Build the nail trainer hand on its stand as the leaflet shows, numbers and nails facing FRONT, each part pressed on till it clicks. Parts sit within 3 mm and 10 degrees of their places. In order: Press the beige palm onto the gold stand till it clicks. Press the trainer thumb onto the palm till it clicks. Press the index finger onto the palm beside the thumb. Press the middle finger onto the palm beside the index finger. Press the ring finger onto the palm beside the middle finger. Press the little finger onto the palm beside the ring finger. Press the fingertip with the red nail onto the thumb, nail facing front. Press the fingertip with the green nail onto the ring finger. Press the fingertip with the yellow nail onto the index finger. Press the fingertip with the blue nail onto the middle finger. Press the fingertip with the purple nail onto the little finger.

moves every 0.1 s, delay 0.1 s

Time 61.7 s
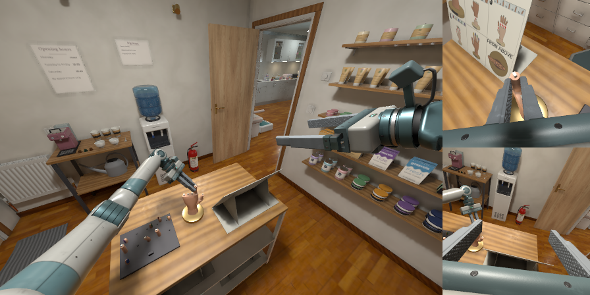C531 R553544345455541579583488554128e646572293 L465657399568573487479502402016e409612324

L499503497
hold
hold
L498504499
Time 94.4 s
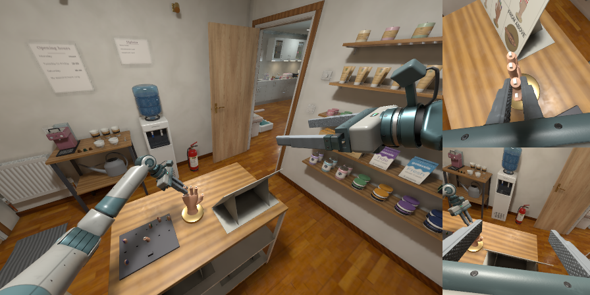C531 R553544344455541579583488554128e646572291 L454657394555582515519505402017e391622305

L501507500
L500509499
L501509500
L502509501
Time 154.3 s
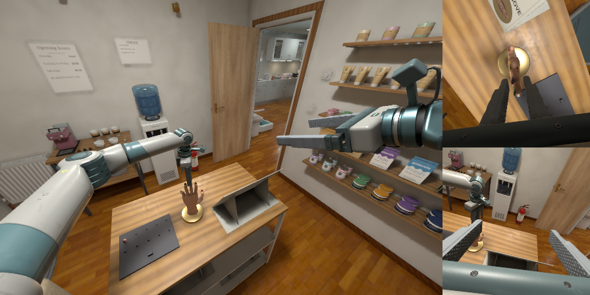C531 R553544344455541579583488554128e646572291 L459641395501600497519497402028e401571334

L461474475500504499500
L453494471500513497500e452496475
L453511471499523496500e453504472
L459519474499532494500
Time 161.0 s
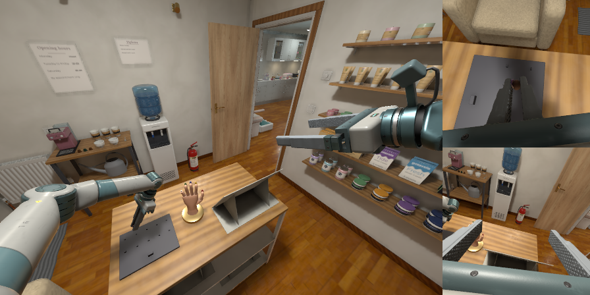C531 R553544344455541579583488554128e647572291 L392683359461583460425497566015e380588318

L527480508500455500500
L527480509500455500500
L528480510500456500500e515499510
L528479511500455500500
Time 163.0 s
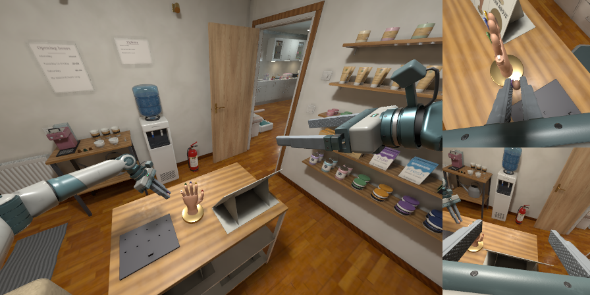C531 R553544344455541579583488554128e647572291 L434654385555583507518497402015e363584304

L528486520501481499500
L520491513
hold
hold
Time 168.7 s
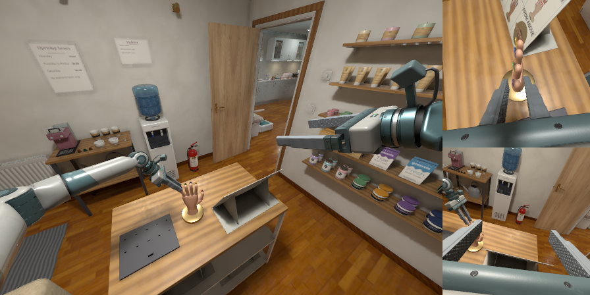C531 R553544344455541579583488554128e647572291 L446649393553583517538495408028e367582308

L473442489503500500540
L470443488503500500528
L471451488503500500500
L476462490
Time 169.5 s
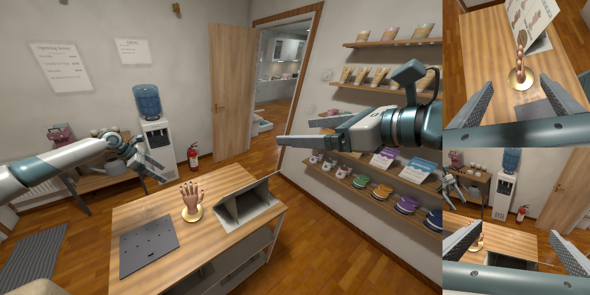C531 R553544344455541579583488554128e647572291 L432622389553582522539500408089e355569299

hold
hold
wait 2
L501500498
hold
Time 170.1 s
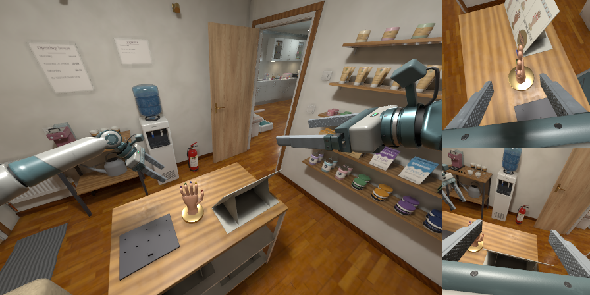C531 R553544344455541579583488554128e647572291 L432621388553582522539499408089e355569298

hold
hold
hold
hold
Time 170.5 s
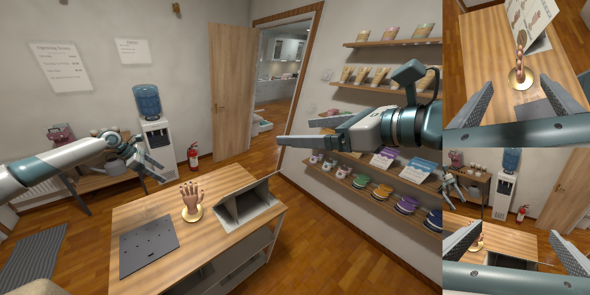C531 R553544344455541579583488554128e647572291 L432621388553582522539499408089e355569298

hold
hold
hold
hold
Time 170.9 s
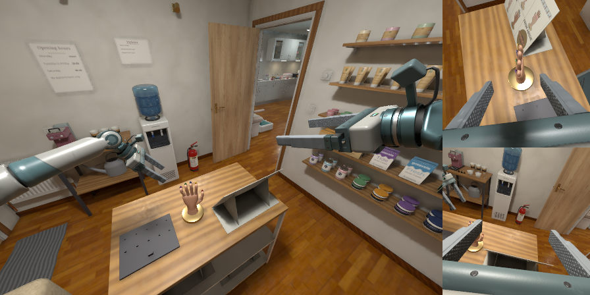C531 R553544344455541579583488554128e647572291 L432621388553582522539499408089e355569298

done
